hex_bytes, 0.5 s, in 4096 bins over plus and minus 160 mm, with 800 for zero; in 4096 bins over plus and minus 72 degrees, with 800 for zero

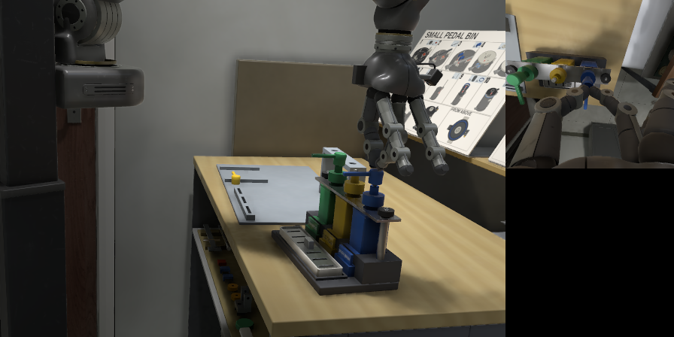R 230 188 903, 0 100 0, 31 0 -95, 0, tips 0 -11 176, 30 124 157, 0 8 178, -30 123 158. Base. Camera 1234, 2 24 97, 100 -6 0

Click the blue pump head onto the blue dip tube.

7FB7FD8C0800800800FFF8008037FC80079A8578007F580380079B855800800800
